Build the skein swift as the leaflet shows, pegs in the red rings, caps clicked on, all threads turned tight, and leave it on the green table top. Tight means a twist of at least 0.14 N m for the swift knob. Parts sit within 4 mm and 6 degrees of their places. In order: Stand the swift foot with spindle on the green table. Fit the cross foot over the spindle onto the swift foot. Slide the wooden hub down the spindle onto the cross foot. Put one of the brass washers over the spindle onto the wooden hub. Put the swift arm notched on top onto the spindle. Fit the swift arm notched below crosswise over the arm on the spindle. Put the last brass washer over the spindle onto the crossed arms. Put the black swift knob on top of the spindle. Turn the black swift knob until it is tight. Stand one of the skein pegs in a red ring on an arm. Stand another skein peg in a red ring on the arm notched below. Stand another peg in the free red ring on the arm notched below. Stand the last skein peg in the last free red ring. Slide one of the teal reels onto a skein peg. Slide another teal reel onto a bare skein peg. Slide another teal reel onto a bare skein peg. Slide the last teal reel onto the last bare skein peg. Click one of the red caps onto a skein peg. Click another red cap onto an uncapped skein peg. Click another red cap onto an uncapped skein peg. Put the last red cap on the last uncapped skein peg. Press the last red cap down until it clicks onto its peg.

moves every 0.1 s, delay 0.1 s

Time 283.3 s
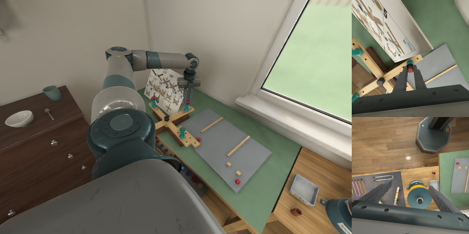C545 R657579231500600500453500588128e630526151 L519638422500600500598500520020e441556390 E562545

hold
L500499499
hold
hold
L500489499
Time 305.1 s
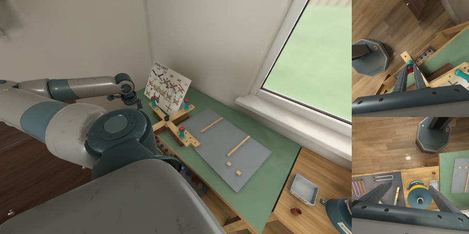C545 R657579231500600500453500588128e631526152 L450639374505600504483497599020e376558327 E562545

L501497500498500502500
L502494501497500504500e506499516
L503492501497500504500e508498518
L502492501498500504500
hold
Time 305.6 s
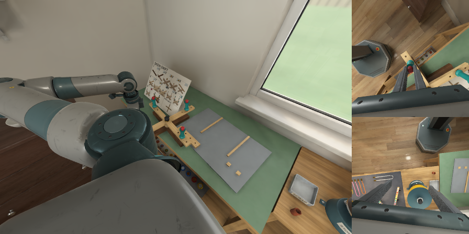C545 R657580231500600500453500588128e631527151 L451639375502600501483500599020e377559331 E562545

hold
hold
hold
hold
L500499500500500500512
hold
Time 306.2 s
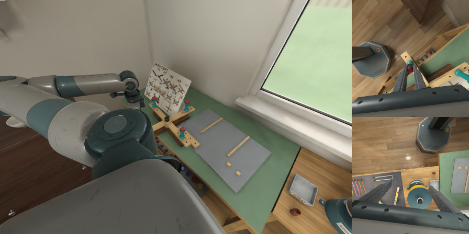C545 R657580231500600500453500588128e631527151 L451638375500600500483500599020e378558333 E562545

hold
hold
hold
hold
L499491499
L499482499
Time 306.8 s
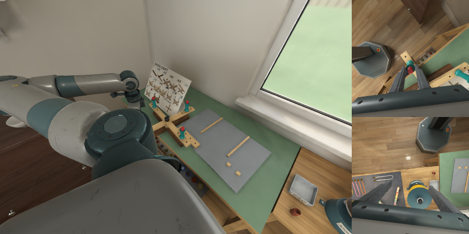C545 R657580231500600500453500588128e631527151 L451638375500600500483500599032e378558333 E562545

L498477499498499499500
L496478500495497498540e500495500
L492483502489493497540e501497503
L488487504485490496540e503499506
L486490505481488495540e503500507
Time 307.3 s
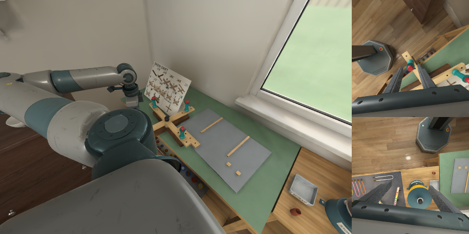C545 R657580231500600500453500588128e631527152 L450631375501600495481505598065e378555333 E562545

L485492505480487494540e503501507
L486493504480486493522e504501508
L486494504480486493500e504504508
L487495504480486492500
L488496504480486491500
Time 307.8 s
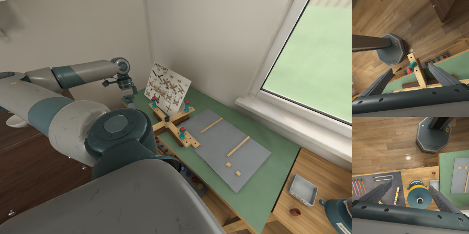C545 R657580231500600500453500588128e631527151 L445628377513594470465533588125e379557335 E562545

L489498503481486490500
L491499503482486489500
L492501502482486489500
L493503501483486488500
L494504501483486488500
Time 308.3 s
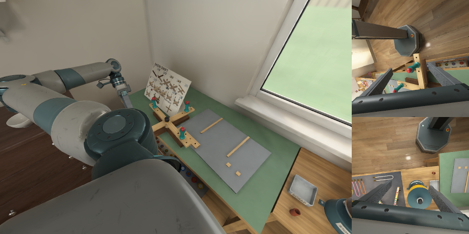C545 R657581231500600500453500588128e631527151 L441628379533580450456560567125e381560338 E562545

L496506500484486487500e503522502
L497508500484486486500
L499510499485486485500
L501511499485486484500
L502513498486486484500
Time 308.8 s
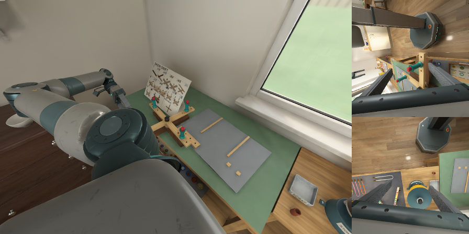C545 R657580231500600500453500588128e631527151 L439630380557558442459581541125e382568339 E562545

L503515497487486484500
L504517496487486483500
L506518496488486482500
L507520496489486482500
L508522496490486482500
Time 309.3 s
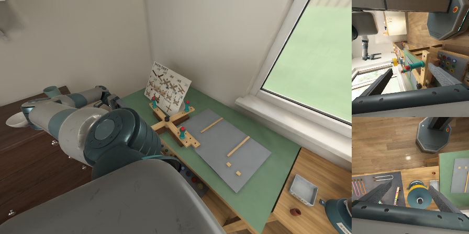C545 R657580231500600500453500588128e631527151 L441637379579530447475595517125e385583337 E562545

L509523495490487482500
L510520495492488484500e515550483
L511516494494491487500e515546481
L516509492497494492500e509533480
L521505490
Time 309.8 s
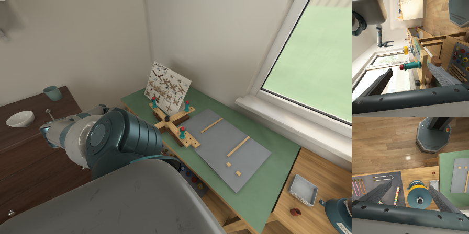C545 R657580231500600500453500588128e631527151 L444645378592503460497600501125e390602331 E562545

L523501490
L521501490500500500500
L518501491
L515501492
L510500494
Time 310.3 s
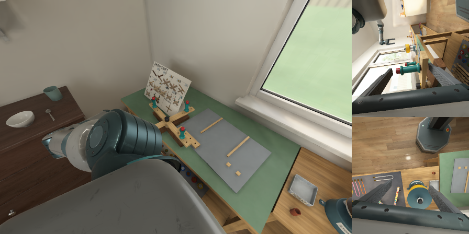C545 R657580231500600500453500588128e631527151 L453647374593500462500600500125e391608325 E562545

L505500497
hold
hold
L500499499500500500466
hold
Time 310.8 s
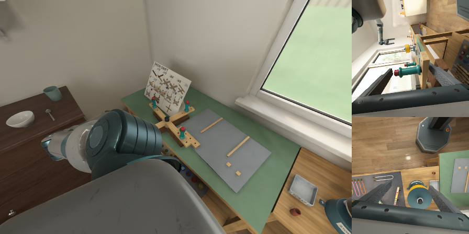C545 R657580231500600500453500588128e631527151 L455648373593500462500600500125e390609323 E562545

hold
hold
hold
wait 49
L499499499500500500523
hold
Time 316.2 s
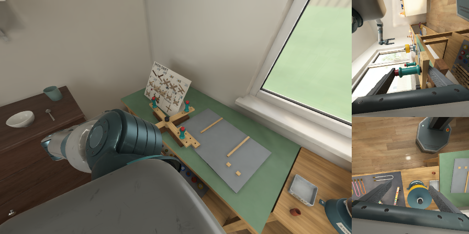C545 R657580231500600500453500588128e631527151 L455648373593500462500600500102e390609323 E562545

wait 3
L500499499
hold
hold
L494498501
L487498504
L478497508
L473497510
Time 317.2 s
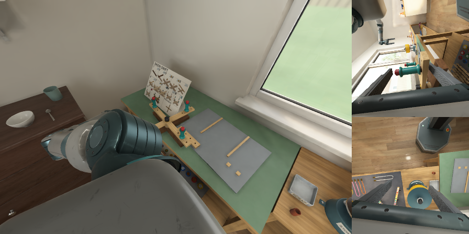C545 R657580231500600500453500588128e631527151 L454647374593500462500600500125e390608324 E562545

L473495510501501502500
L476492509502503504500
L482486506505507509500
L486480504507510514500
L488475503509513517500
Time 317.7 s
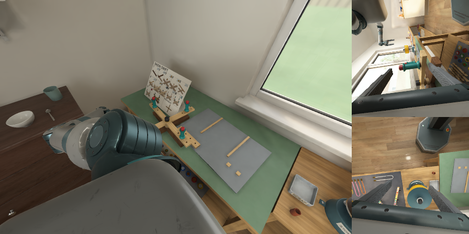C545 R657580231500600500453500588128e631527151 L444645378592504460496600502125e390604329 E562545

L489474503510514519500
L489474503511514518500
L490474503512514518500
L490475503513514518500
L491475503514515517500
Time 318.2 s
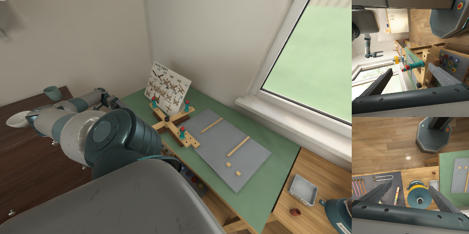C545 R657580231500600500453500588128e631527151 L440636380578533447473595518125e385585335 E562545

L491476502514515517500e494453509
L492477502515514516500e495448510
L493478501515514515500e496451507
L494479501516514514500e497451504
L495480500516514514500e497453502
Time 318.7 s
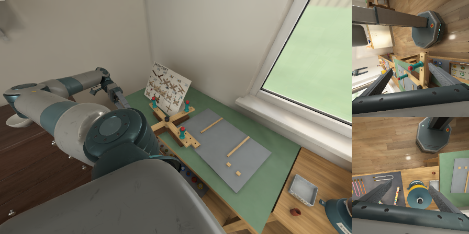C545 R657580231500600500453500588128e631527151 L436626381556560443458580543125e382566339 E562545

Re500500501 L496482500517514514500e498458498
L497483499518514513500
L498483500518515512500
L498483499519514511500
L499484499519514510500
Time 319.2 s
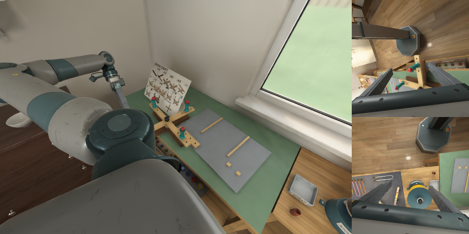C545 R657580231500600500453500588128e631527151 L435619382531582452456557569125e380550337 E562545

L499485499519514509500
L500486499520514509500
L500486499520514508500e493493483
L501487498521514507500
L500487498520514506500
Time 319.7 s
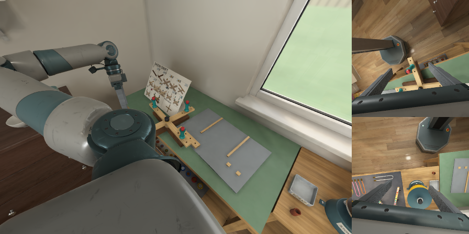C545 R657580231500600500453500588128e631527151 L435614382511596472466530589125e378544331 E562545

L501487498520514505500
L500489499517511504500
L500491499513509503500
hold
L500497499
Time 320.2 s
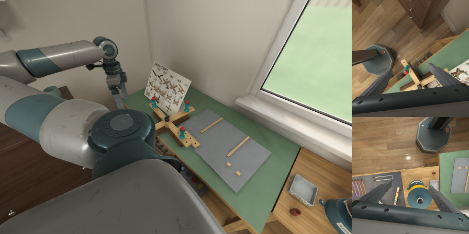C545 R657580231500600500453500588128e631527151 L435609382501600497481503598125e375543323 E562545

hold
hold
hold
hold
hold
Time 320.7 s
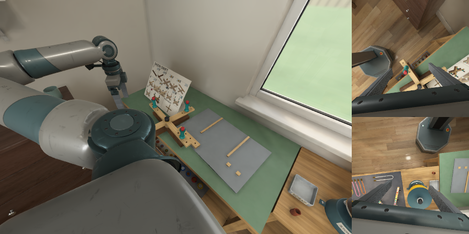C545 R657580231500600500453500588128e631527151 L435609382500600500484500599125e375543322 E562545

hold
hold
hold
hold
hold
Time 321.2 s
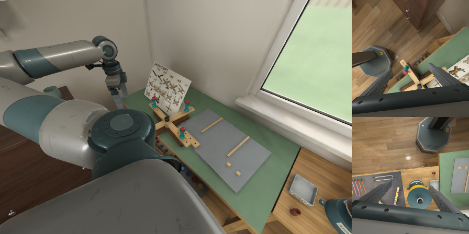C545 R657580231500600500453500588128e631527151 L435609382500600500483500599125e375543322 E562545

done
